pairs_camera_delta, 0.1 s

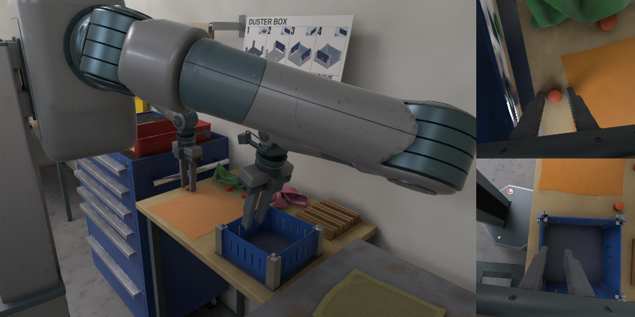R 37 153 868, -19 82 54, 78 -21 59, 32. L -186 104 1304, -1 93 35, 67 27 -70, 43. Base. Camera 1428, 1 -93 -36

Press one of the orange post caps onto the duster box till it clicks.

R: position x=+10 y=-21 z=+51 rotation rx=-3.2 ry=+8.4 rz=+0.3 grip=+4 | L: position x=-1 y=+1 z=+1 rotation rx=+0.0 ry=+0.0 rz=+0.1 grip=-5 | base forward=+0 left=+0 turn_left=+0.0
